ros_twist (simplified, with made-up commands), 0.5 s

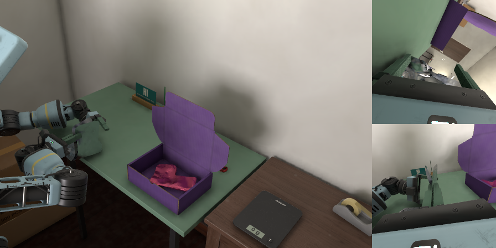R 495 106 149, 95 31 1, 31 -95 9, 2. L 604 154 67, 17 -96 -21, 29 -15 95, 109. Base. Camera 279 -1079 1000, 42 71 -56, 87 -48 5

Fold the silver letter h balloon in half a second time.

right_twist: {linear: {x: -0.026, y: 0.077, z: -0.010}, angular: {x: -0.64, y: -0.24, z: 0.00}}
right_gripper: {position: 0.004}
left_twist: {linear: {x: 0.000, y: 0.000, z: 0.000}, angular: {x: 0.00, y: 0.00, z: 0.00}}
left_gripper: {position: 0.110}
cmd_vel: {linear: {x: 0.000, y: 0.000}, angular: {z: 0.000}}
